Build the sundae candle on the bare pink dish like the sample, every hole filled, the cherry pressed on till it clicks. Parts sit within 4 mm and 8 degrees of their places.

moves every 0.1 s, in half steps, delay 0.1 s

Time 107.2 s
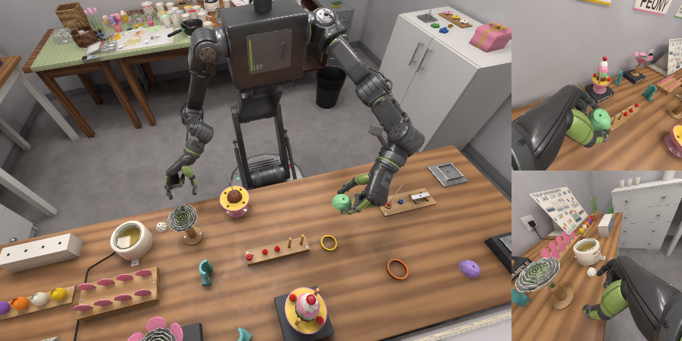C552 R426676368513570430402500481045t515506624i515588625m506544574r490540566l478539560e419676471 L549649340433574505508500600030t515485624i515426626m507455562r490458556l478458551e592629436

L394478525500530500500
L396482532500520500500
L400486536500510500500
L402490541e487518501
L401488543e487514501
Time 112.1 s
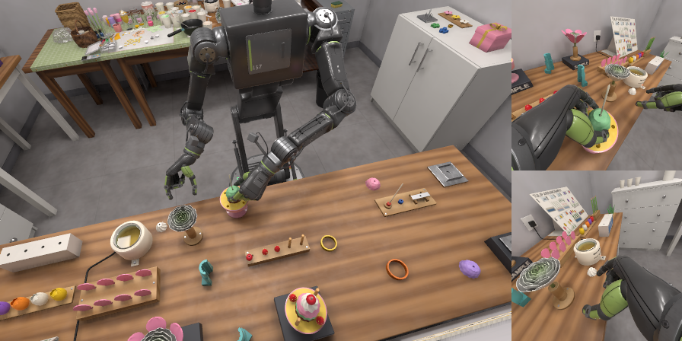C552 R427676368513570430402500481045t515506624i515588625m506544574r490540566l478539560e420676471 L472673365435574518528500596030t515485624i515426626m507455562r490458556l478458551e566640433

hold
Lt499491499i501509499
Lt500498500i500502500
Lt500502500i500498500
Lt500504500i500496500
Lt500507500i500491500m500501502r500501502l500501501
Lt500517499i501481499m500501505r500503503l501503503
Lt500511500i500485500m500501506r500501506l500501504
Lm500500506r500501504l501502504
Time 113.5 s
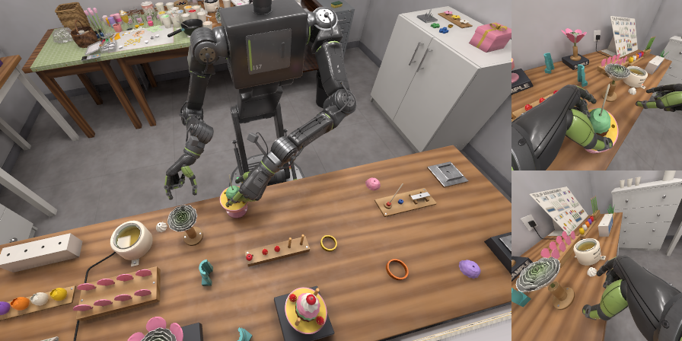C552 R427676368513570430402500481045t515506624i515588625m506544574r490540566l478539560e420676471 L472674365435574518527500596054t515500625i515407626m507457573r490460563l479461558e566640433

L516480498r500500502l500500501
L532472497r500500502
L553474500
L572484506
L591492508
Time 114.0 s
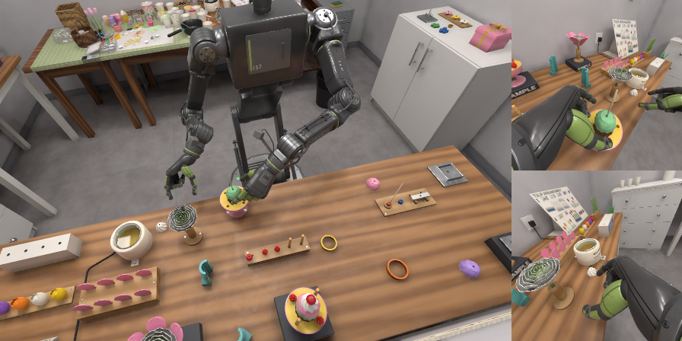C552 R426676368513570430402500481045t515506624i515588625m506544574r490540566l478539560e420676471 L479669364435574518527500596054t515500625i515407626m507457574r490460566l478461560e572638433

L603500514e576504530
L607506516499498502500e578504537
L607510516499494502500
L604512517500486500500
L603516520503478499500
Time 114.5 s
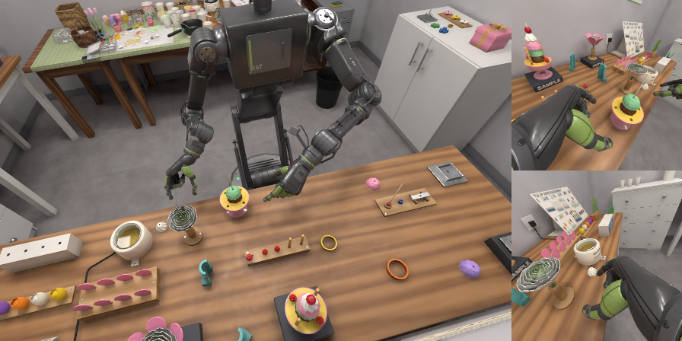C552 R427676368513570430402500481045t515506624i515588625m506544574r490540566l478539560e420676471 L506670367434573516525501597054t515500625i515406626m507457574r490460566l478461560e592640442

L604514523500472500500
L605514526500468500500
L604516527502468501500
L601516528502468501500e554498570
L603516529500468500500e550496573
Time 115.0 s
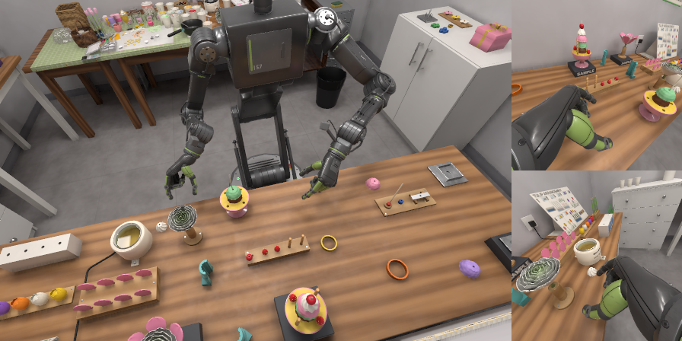C552 R427676368513570430402500481045t515506624i515588625m506544574r490540566l478539560e420676471 L534674372432574499499500600054t515500625i515406626m507457574r490460566l478461560e610642460

L600514532500468500500e543496574
L599516534500468500500
L598516536500466500500
L597516537501466498500
L598516540503468499500
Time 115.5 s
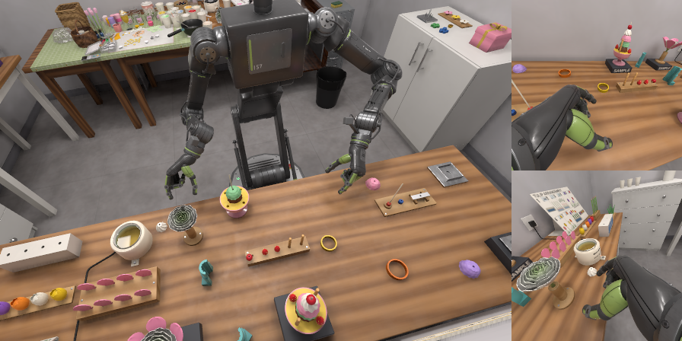C552 R427676368513570430402500481045t515506624i515588625m506544574r490540566l478539560e420676471 L562679379436574478468500595054t515500625i515406626m507457574r490460566l478461560e621641480

L596514541502468501500
L596516541500466500500
L594518540500468500500
L592520539500470500500e513478554
L586522537500476500500
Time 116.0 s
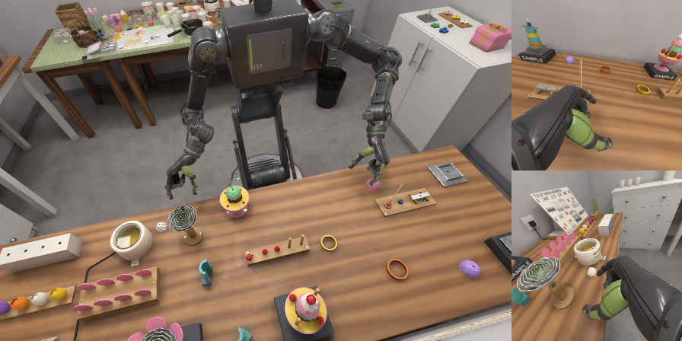C552 R427676368513570430402499481045t515506624i515588625m506544574r490540566l478539560e420676471 L586683388445574462443500582054t515500625i515406626m507457574r490460566l478461560e627638499

L573522529500484500500
L550522516500492500500
L527522503
L502522495
L489518491
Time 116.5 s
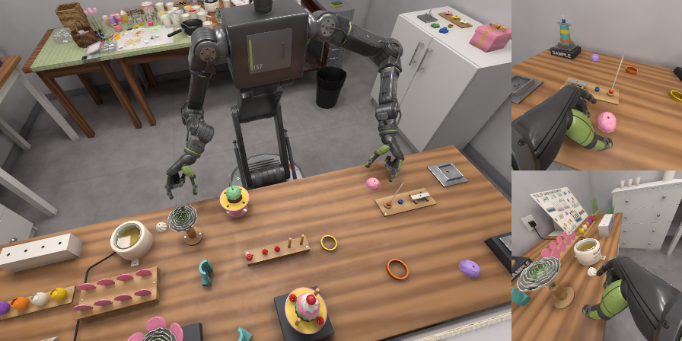C552 R427676368513570430402499481045t515506624i515588625m506544574r490540566l478539560e420676471 L606690394451574454431500572054t515500625i515406626m507457574r490460566l478461560e628634506

L492508494
L496500498
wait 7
L497498501
L496498500
hold
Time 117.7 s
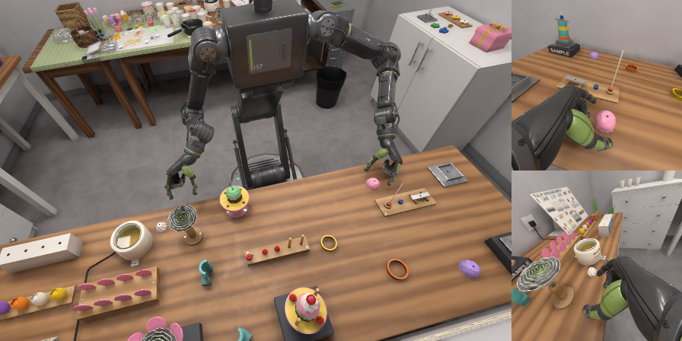C552 R427676368513570430402499481045t515506624i515588625m506544574r490540566l478539560e420676471 L605693393451574454431500572054t515500625i515406626m507457574r490460566l478461560e627637505

hold
hold
L491510491t500491500i500509500
L484522482t500489500i500511500
L482526481t500489500i500511500
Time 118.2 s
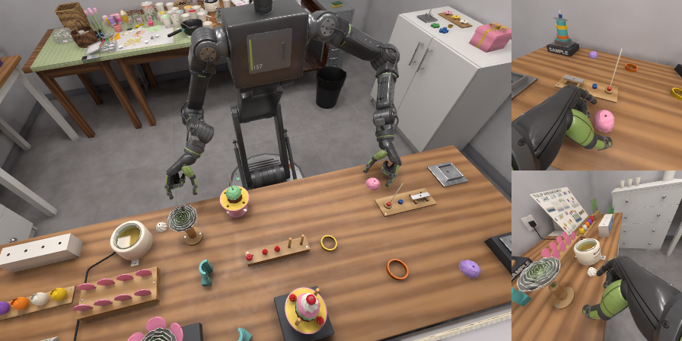C552 R427676368513570430402499481045t515506624i515588625m506544574r490540566l478539560e420676471 L604695392451574454431499572047t515496625i515411626m507457574r490460566l478461560e626638504

L485518484t500490500i500511500
L493510492t500490500i500510500
Lt500491500i500505500
L499498502t500501500
Lt500496499i501508498m500500498r500500498l501500499
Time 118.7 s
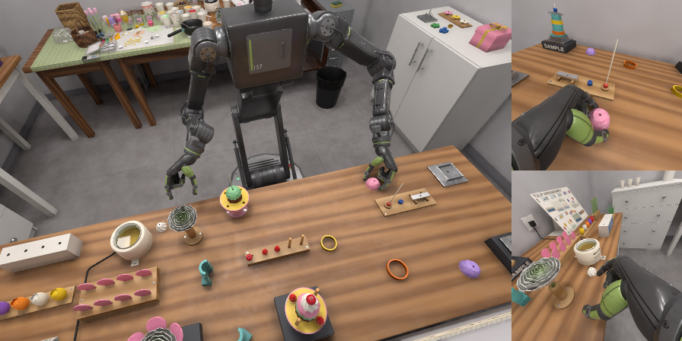C552 R427676368513570430402499481045t515506624i515588625m506544574r490540566l478539560e420676471 L601699389451574454431500572030t515484625i515423626m507457574r490460566l478461560e623644501

Lt500491498i501514497m500500497r500500497l501500497
Lt500488498i501514497m500500497
Lt501484498i502514498m500500497r500500497l501500497
Li502514498m500500497r500500497l501500497
Lm500500497
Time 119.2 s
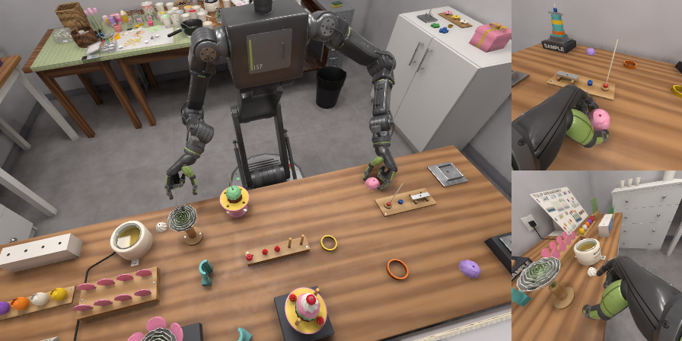C552 R427676368513570430402499481045t515506624i515588625m506544574r490540566l478539560e420676471 L601699389451574454431499572029t515485624i515426625m507457570r490460562l479461556e623644501

L497494501m500500497r500500497l500500498
L496482500i501515497m500500497l500500498
L487466499m500500497r500499497
L464452497
L440444492m500499497l500499499e499502487
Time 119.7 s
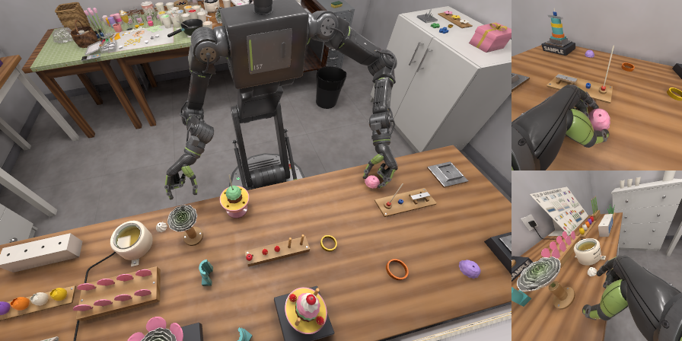C552 R427676368513570430402499481045t515506624i515588625m506544574r490540566l478539560e420676471 L599694388452574454431500572029t515485624i515425625m507457565r491460558l479461553e624643501

L420444488500504500500
L412448486501506498500t500485498r499499499l500499499
L405450486500510500500
L405452488500512500500
L403456487500512500500m500499500r500499499l500499499
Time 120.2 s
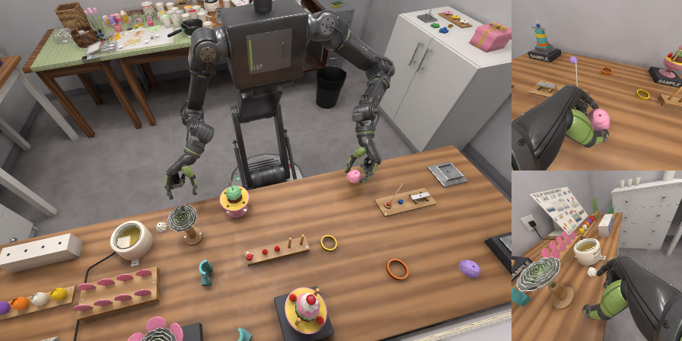C552 R427676368513570430402499481045t515506624i515588625m506544574r490540566l478539560e420676471 L577680385449574456435500576029t515485624i515425625m507456563r490459557l479460552e621647494

L405458486500512500500e471520443
L405456486500512500500e469516438
L405456488500512500500e464516435
L405456488500510500500e458516433
L405456488500510500500e454512431
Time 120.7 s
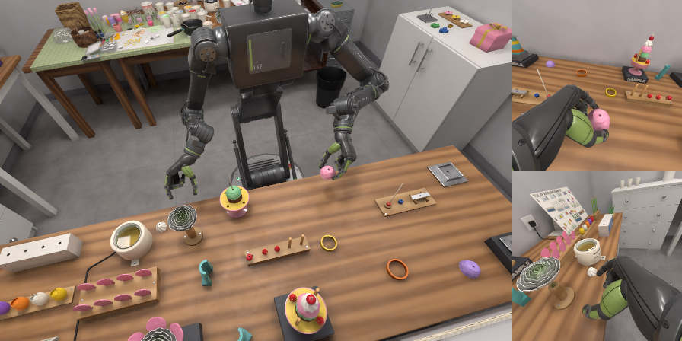C552 R427676368513570430402499481045t515506624i515588625m506544574r490540566l478539560e420676471 L553670381445575462442499582029t515485624i515425625m507455563r490458556l478459551e613652478

L404456489500512500500e451508429
L405458488500512500500e446504430
L405456488499512502500e442500430
L404456489499512502500e439494431
L406458490500512500500e436488434
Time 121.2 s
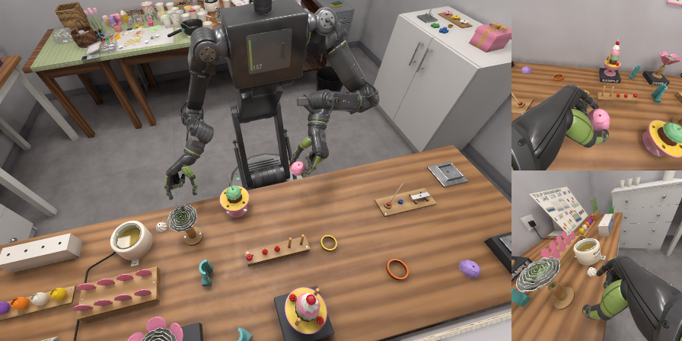C552 R427676368513570430402500481045t515506624i515588625m506544574r490540566l478539560e420676471 L527659378442574468451499587029t515485624i515425625m507455563r490458556l478459551e598654459

L404456489498512499500e432484436
L406456488498510499500e431480440
L406458488500510500500e427476443
L411462488500508500500e430474451
L415468488499506502500
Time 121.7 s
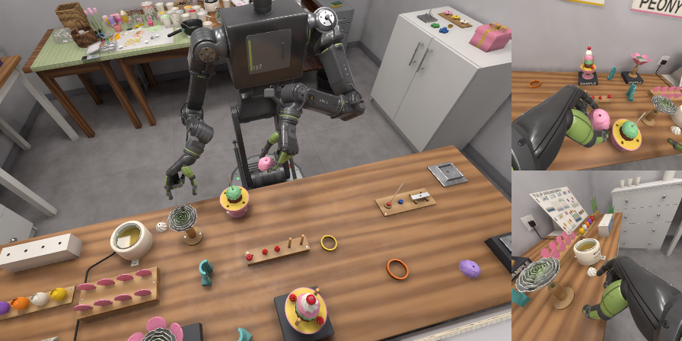C552 R426676368513570430402500481045t515506624i515588625m506544574r490540566l478539560e420676471 L498647374439575474461500592029t515484624i515425625m507455563r490458556l478459551e580649442

L434476490
L458484492
L481492498500500500500
L497496501
hold
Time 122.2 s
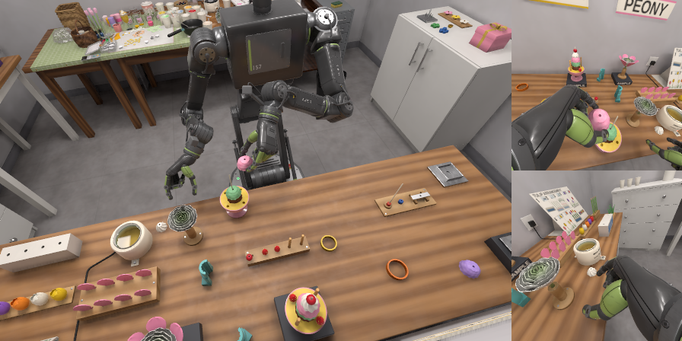C552 R426676368513570430402500481045t515506624i515588625m506544574r490540566l478539560e420676471 L485643372438575475463500593029t515484624i515425625m507455563r490458556l478459551e566645436

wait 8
L503498503
hold
L503496503
hold
hold
L483498494t502485498r500499499e495482487
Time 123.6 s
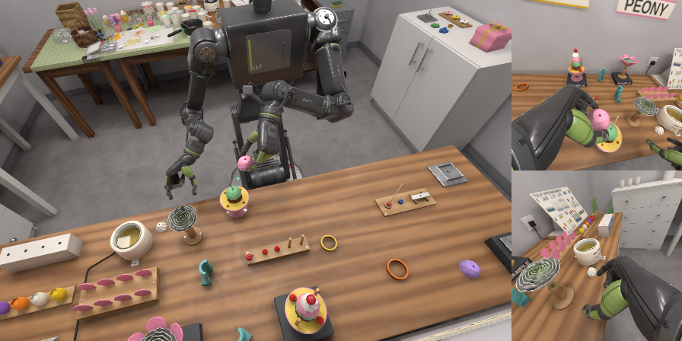C552 R427676368513570430402500481045t515506624i515588625m506544574r490540566l478539560e420676471 L485643372438574475463500593029t515484624i515425625m507455563r490458556l478459551e567645436

L464498483499500502500e487466476
L451498478e479456473
L446500478501502503500e475452473
L462504483501500503500e482462481
L480508491e492478490
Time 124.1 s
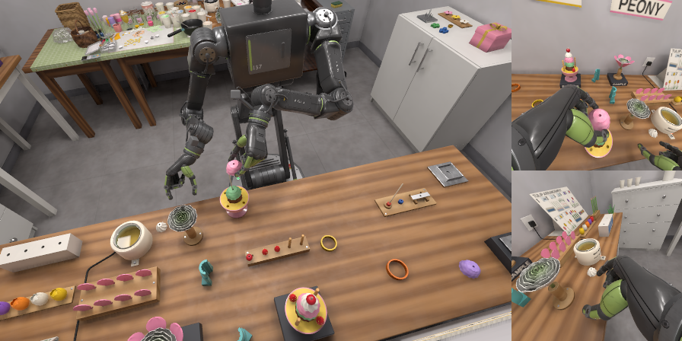C552 R426676368513570430402500481045t515506624i515588625m506544574r490540566l478539560e420676471 L477643368437574475463500593029t515485624i515425625m507455563r490457556l478459551e563636430

L492512499e500490496
L499516502e505496498
L501518503e507496499
L501522503e509496500
L501538503e513492499
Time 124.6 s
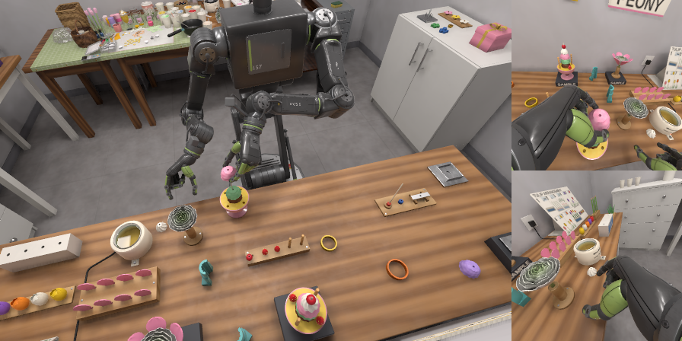C552 R427676368513570430402500481045t515506624i515588625m506544574r490540566l478539560e420676471 L472647365437573475463499593029t515485624i515425625m507455563r490457555l478459551e562633429

L503556503e514490498
L503564503e512488497
L503564503e508490497
L502548501e503496499
L501530503
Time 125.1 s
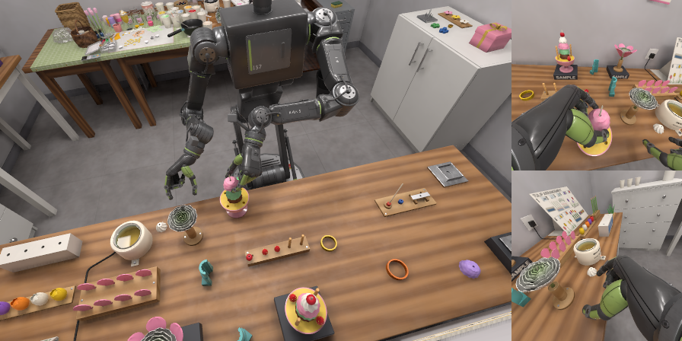C552 R427676368513570430402500481045t515506624i515588625m506544574r490540566l478539560e420676471 L472662366437573475463499593029t515484624i515425625m507455563r490457555l478459551e566631428

L501512503
hold
L503498503
hold
R499498502 Lt500489498i501511498
R492500499500504500500 Lt500496500i500504500
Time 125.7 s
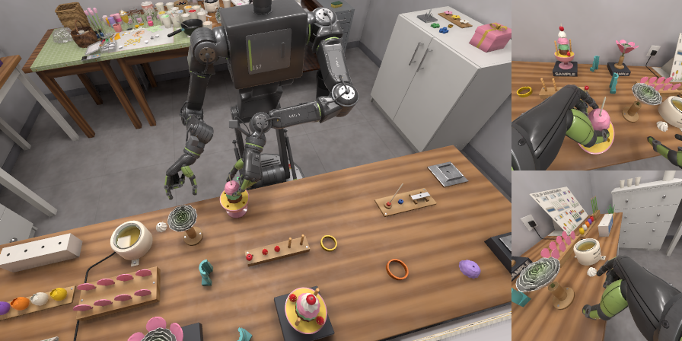C552 R427676368513570430402500481045t515506624i515588625m506544574r490540566l478539560e420676471 L472666366437573475463499593029t516485624i515425625m507455563r490457555l478459551e566631429

R482502496500510500500 Lt500501500i500499500
R476502494502518501500 Lt500503500i500497500
R477504492502524501500 L504494502t500505500i500495500
R476504489502530501500e525504465 L513484506t500506500i500492500m500501505r500502504l500500503
R474506488503534499500e525502459 L526470512t500503500i500494500m500502507r500501503l500501503
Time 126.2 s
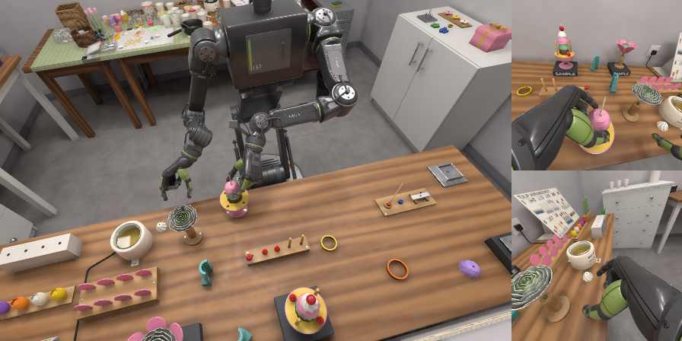C552 R421677366505571430400500493045t515506624i515588625m506544574r490540566l478539560e423677467 L473666366437573475463499593034t515488624i515422625m507455563r490457555l478459551e566631429

R475508487503536499500 L542462523500498500500m500502507r500502507l501502506
R479512484502536501500 L558458533499494502500t500499500m500500506r500501504l500501503
R482516481502534501500 L571460541499486502500e560488512
R487520481503534499500 L580466547499478502500m500500503r500500502l500500502e559492516
R489522482503534499500 L585474550499476502500e558500522
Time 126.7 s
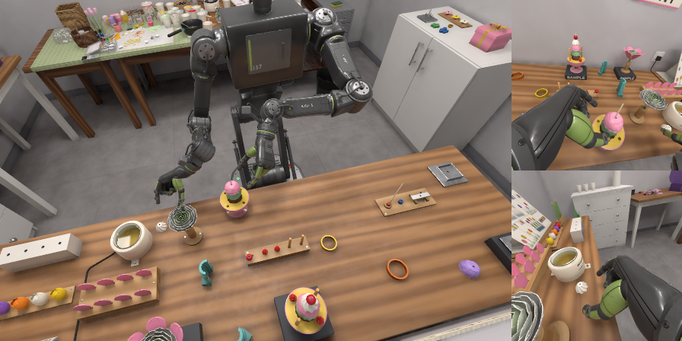C552 R414681361483573433403500525045t515506624i515588625m506544574r490540566l478539560e431677456 L485657372438573471458499591039t515490625i515416625m507456573r490460562l478460556e578629430

R489520480502532501500 L590482549499474502500r500500502e560504527
R493518481502526501500 L593490542497474501500r500500502l501500502e558506533
R492518483502520501500 L594498536499474502500r500500502e558510537
R490520484500510500500 L592506531499478502500e561506541
R491522485 L585512525500480500500
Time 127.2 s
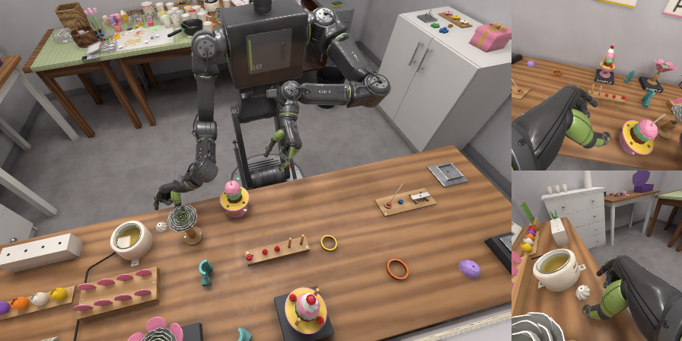C552 R410687356466574442413500550045t515506624i515588625m506544574r490540566l478539560e439674444 L510653382445571456438500578039t515490625i515416625m507457574r490460565l479461559e594630438

R495510491 L566508519500488500500
R498502499500500500500 L543506513500494500500
L522502505
hold
hold
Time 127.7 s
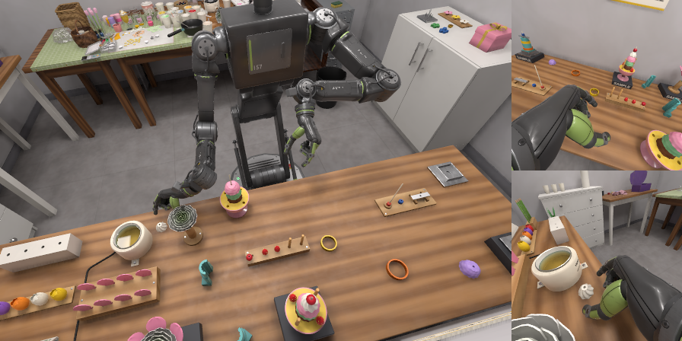C552 R409691354465574442414500551045t515506624i515588625m506544574r490540566l478539560e439674442 L525656386449571451430500572039t515490625i515416625m507457574r490460566l479460559e605631446

L499498502
hold
hold
R494510489t500512500i500489500
R486524478
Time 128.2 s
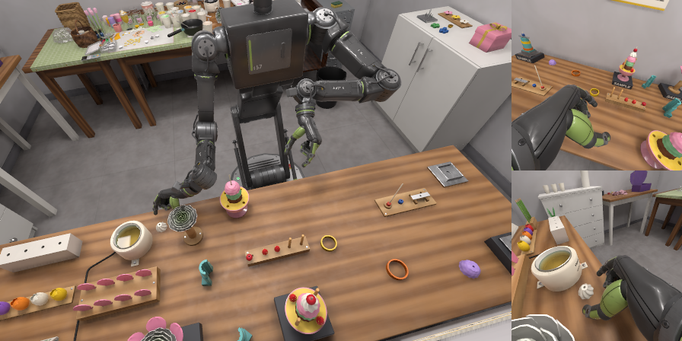C552 R409691354465574442414500551045t515506624i515588625m506544574r490540566l478539560e439674442 L525656386450571451430500572039t515490625i515416625m507457574r490460566l479460559e605631446

R483526475t500512500i500489500
R487522481t500509500i500488500
R493510490t500508500i500489500
Rt500508500i500494500
Rt499500500i501496499
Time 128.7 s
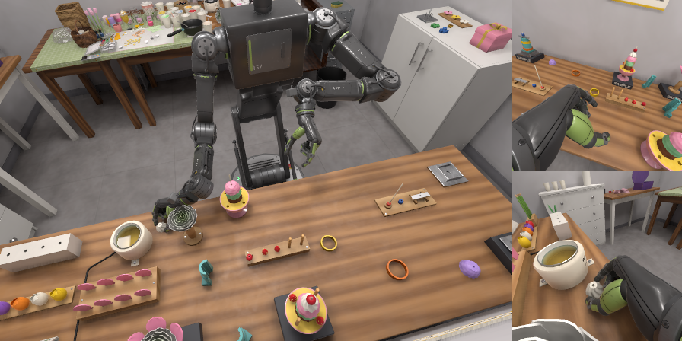C552 R405696348465574442414500551020t516522624i515570626m506544574r490540566l478539560e439672439 L525656386450571451430500572039t515490625i515416625m507457574r490460566l479460559e605631446

Rt500504499i501492498m500500499r500500498l501501499
Ri501491498m500500497r500500497l501500497
Ri500494499
Rt499506499i500493499m500500497r500500497l500500497
Rm500500497r500500497
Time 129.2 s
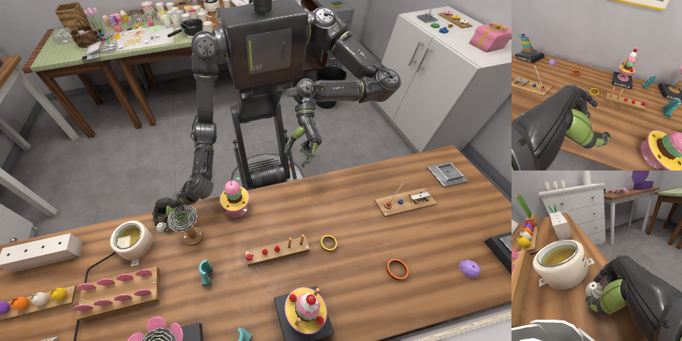C552 R405697348466574442414500551020t516522624i515569625m506544571r490540564l479539557e439672439 L525656386450571451430500572039t515490625i515416625m507457574r490460566l479460559e605631446

Ri501493499m500500497l500500498
R501496503t500508498i501492498m500500497r500500497l501501498
R501478503500498500500t500506499i501493499m500500497l501501498
R505458504500496500500m500500497r500501498l500501498
R509444509500488500500t500507499
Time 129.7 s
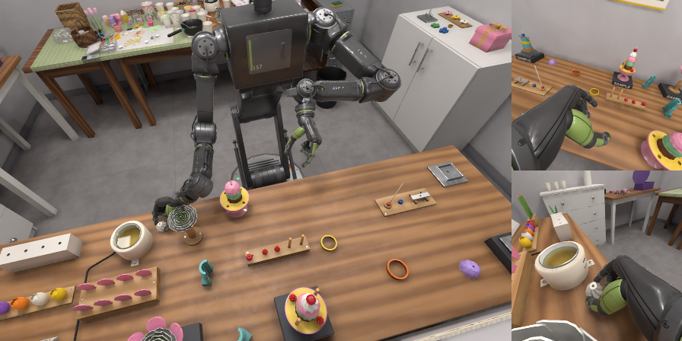C552 R405695348466574442414500551020t516521624i515568625m506544567r490540560l479540554e439672439 L525656385450571451430500572039t515490625i515416625m507457574r490460566l479460559e605631446

R516442514500478500500r500501499l500501499e477508522
R520446518500468500500e467510533
R521452521500462500500e466510537
R522456519500462500500e467508538
R524458520500462500500e466504535
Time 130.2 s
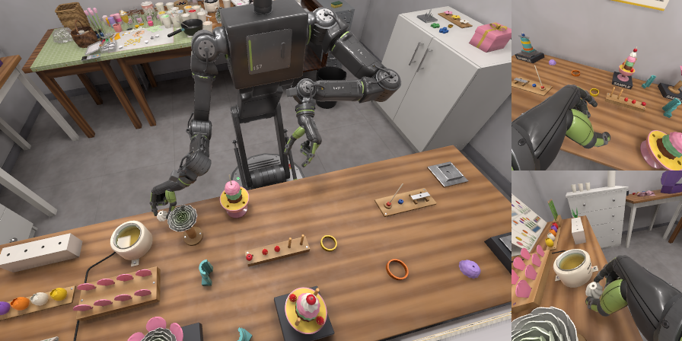C552 R411680352482574436404500526020t515521624i515568626m506544565r490541558l479541552e433674445 L525656386449571451430500572039t515490625i515416625m507457574r490460566l479460559e605631446

R526460520498460499500e465502534
R528462521500460500500e465500533
R528462521500462500500e466498526
R528460520500462500500e465494524
R528464520500462500500e464492521
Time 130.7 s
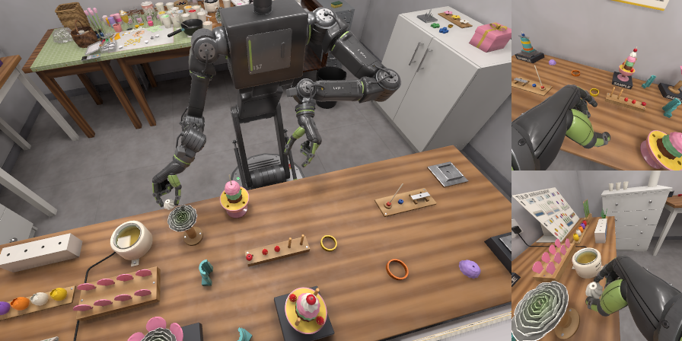C552 R419670357506574433400499490020t515521624i515568626m506544565r490541558l479541552e423675454 L525656386450571451430500572039t515490625i515416625m507457574r490460566l479460559e605631446

R531462519498462499500
R531464519501460498500
R531464519501460498500
R532464517500462500500
R534466518500462500500e464482506
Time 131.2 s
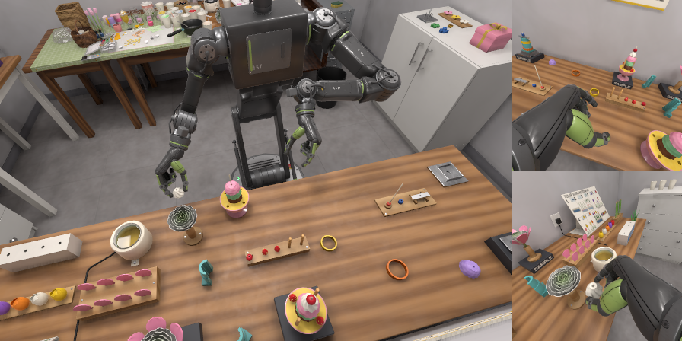C552 R428661362530574440411500455020t515521624i515568626m506544565r490541558l479541552e414672459 L525656386450571451430500572039t515490625i515416625m507457574r490460566l479460559e605631446

R535466516500462500500
R535466514498460499500t501507499i501493498r499501500
R536466512498460499500i501494498
R538468513501462498500
R539468511501462498500
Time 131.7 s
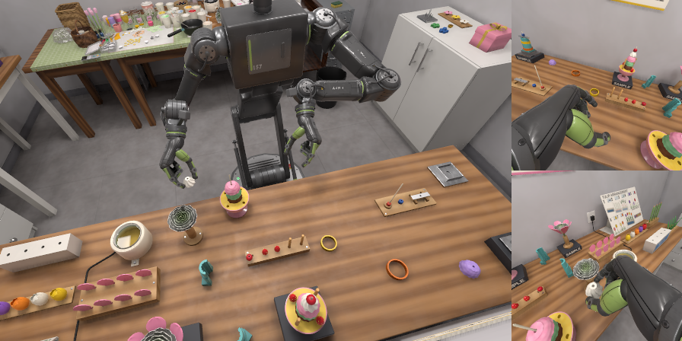C552 R439652366549574454432499426020t516521624i515568625m506544565r490542558l479541552e406667459 L525656386450571451430500572039t515490625i515416625m507457574r490460566l479460559e605631446

R539470511500462500500
R542470510500462500500
R544468509500462500500
R549468509500466500500
R553470509500472500500
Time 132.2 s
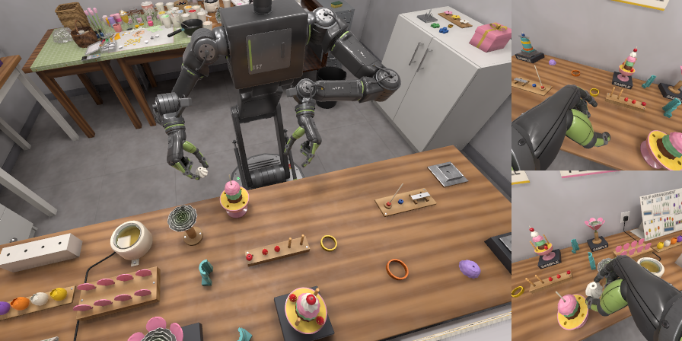C552 R450645368562575475462500407019t516522624i515568625m506544565r490542558l479541552e401662454 L525656385450571451430500572039t515490625i515416625m507457574r490460566l479460559e605631446

R552476506500482500500
R543484502
R526490501
R510496502
hold
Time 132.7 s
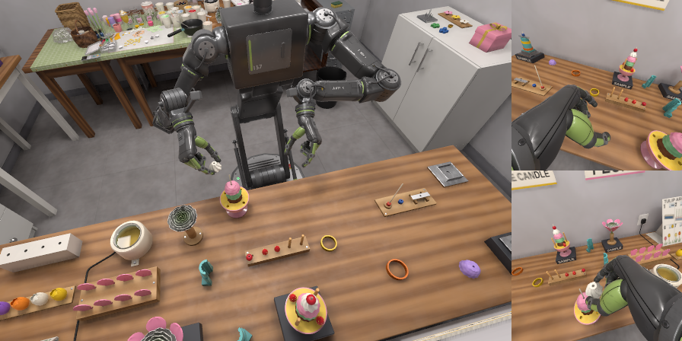C552 R461641369564575481472500404019t516522624i515568625m506544565r490542558l479541552e402659445 L525656385450571451430500572039t515490625i515416625m507457574r490460566l479460559e605631446

hold
hold
hold
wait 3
R521498497
R540498490
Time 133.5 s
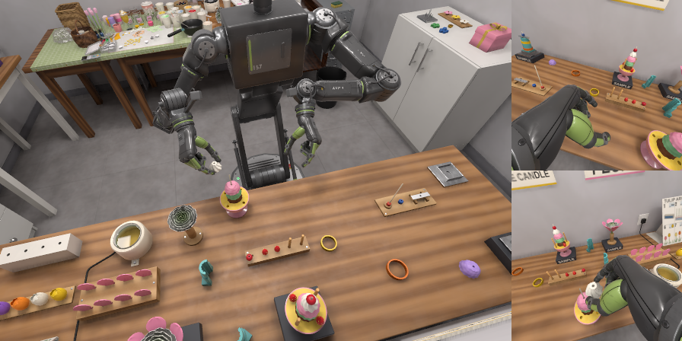C552 R461641369564575481472500404019t516522624i515568625m506544565r490542558l479541552e402659445 L525656386450571451430500572039t515490625i515416625m507457574r490460566l479460559e605631446

R545500488500500500500
R541504488
R527508493
R513512499
R505514502
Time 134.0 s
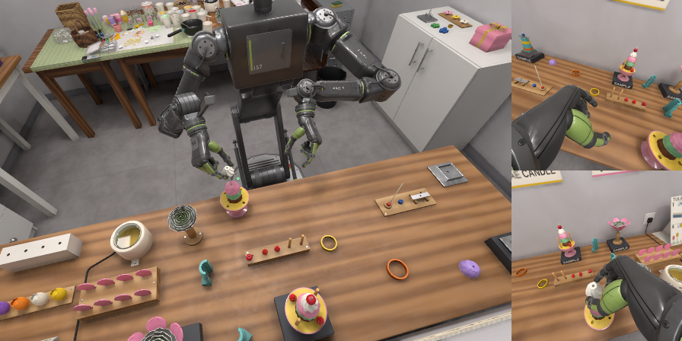C552 R470643365564575482472500404019t516522624i515568625m506544565r490542558l479541552e408660439 L525656385450571451430500572039t515490625i515416625m507457574r490460566l479460559e605631446

R501516503
R501522503
R501528503
R501542503
R501552503
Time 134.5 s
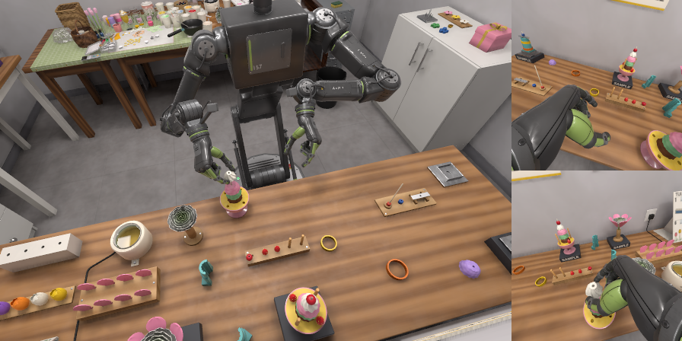C552 R471650365564575482472500404019t516522624i515568625m506544565r490542558l479541552e408662443 L525656386450571451430500572039t515490625i515416625m507457574r490460566l479460559e605631446

R501544503
R501526503
R499510502
R501502503
hold
